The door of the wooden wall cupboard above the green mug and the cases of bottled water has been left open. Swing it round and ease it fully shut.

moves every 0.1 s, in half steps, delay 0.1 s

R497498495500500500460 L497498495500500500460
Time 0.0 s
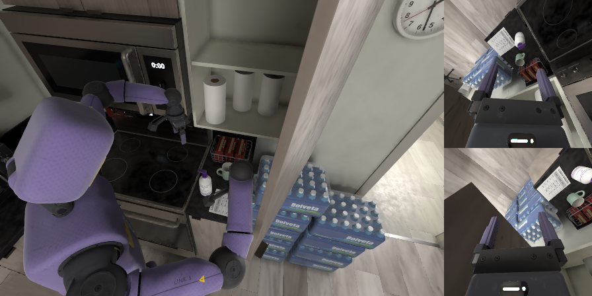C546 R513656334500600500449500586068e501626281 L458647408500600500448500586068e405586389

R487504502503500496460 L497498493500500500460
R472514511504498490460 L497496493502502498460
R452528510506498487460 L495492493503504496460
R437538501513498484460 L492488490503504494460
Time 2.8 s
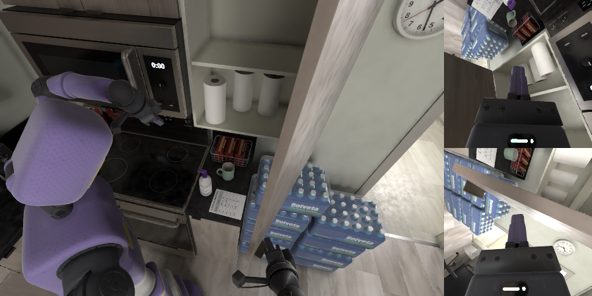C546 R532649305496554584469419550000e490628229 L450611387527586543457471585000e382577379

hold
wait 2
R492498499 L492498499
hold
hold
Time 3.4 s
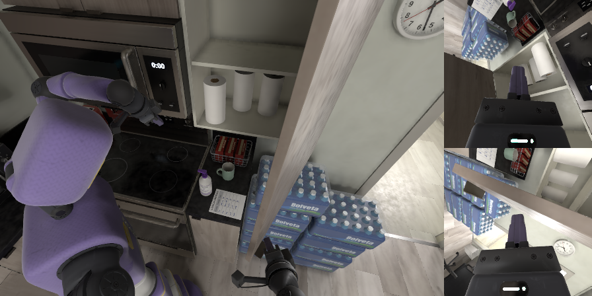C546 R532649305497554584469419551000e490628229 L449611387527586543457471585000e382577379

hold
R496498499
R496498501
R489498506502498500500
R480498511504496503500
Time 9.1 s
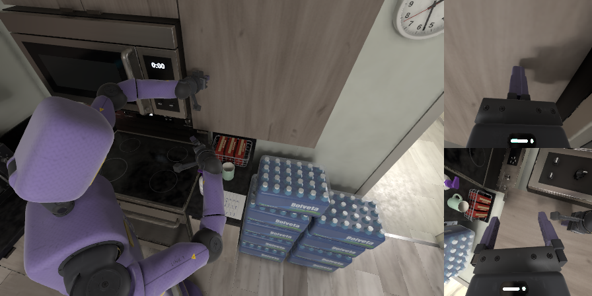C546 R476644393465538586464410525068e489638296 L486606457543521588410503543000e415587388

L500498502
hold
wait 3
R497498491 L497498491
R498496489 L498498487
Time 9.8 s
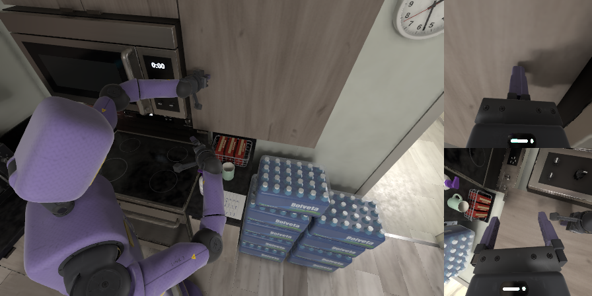C546 R476644393465538586464410525068e489638296 L487606459543521588410504543000e417588388

hold
R499498492
hold
R497498493
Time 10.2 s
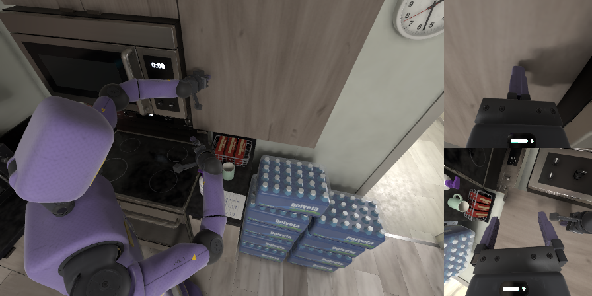C546 R476644392465538586464410525068e490638296 L487606458543521588410504543000e417588388

L495498491
L496496477
L495496461500500500540
L493494444500500500540
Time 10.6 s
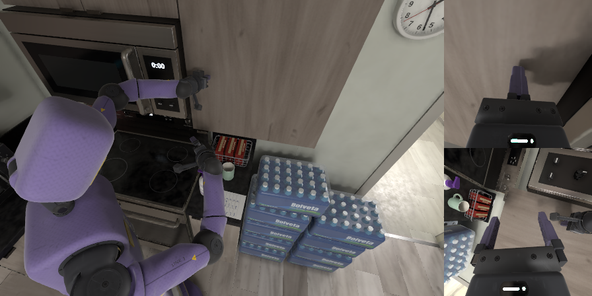C546 R476644392465538586464410525068e490638296 L487606456543521588410504543000e416587388

L491494434500500500540
L493494432500500500540
L494494438500500500540
L495494457500500500531
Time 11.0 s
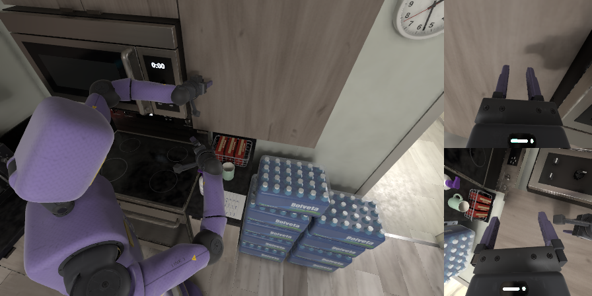C546 R476644392465538586464410525068e490638296 L486604444543521588410504544037e411584388

L497496473
L498498486
hold
hold
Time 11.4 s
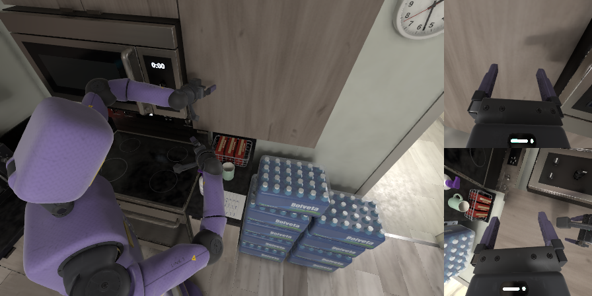C546 R476644392465538586464410525068e490638296 L486604438543521588410504544068e410583387

hold
hold
hold
hold
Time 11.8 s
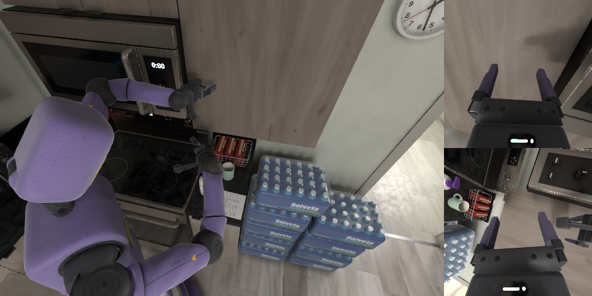C546 R476644392465538586464410525068e490638296 L486604438543521588410504544068e410583387

L499498496
hold
hold
hold
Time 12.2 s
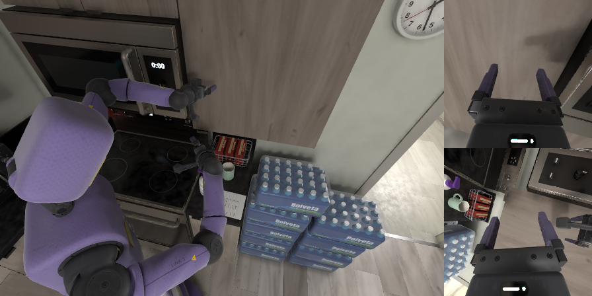C546 R476644392465538586464410525068e490638296 L486604438543521588410504544068e410583387

done
